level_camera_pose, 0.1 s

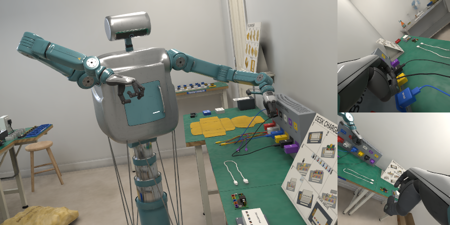R -173 253 1555, 25 97 -9, 91 -26 -32, 18, tips 17 24 106, 17 70 108, 7 44 74. L 418 469 1823, -4 97 -26, -5 26 97, 0, tips 17 -38 106, 19 -52 109, 7 -46 62. Base. Camera 1424, -3 20 98, 99 15 0
R457563639525597491591474468018t500500500i500500500m500500500 L604617706496597474495526597000t500500500i500500500m500500500 B500500500

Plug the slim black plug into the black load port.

L605617706496597474495525597000t502492496i501507495
